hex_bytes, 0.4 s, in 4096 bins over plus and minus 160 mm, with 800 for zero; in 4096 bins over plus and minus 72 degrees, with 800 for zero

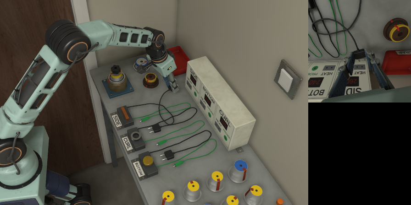R 68 1007 953, 27 95 12, -59 7 81, 32. Camera 1083, 0 76 65, 100 0 0

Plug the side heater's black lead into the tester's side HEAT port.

7157BC8BE81A7B992BFDF
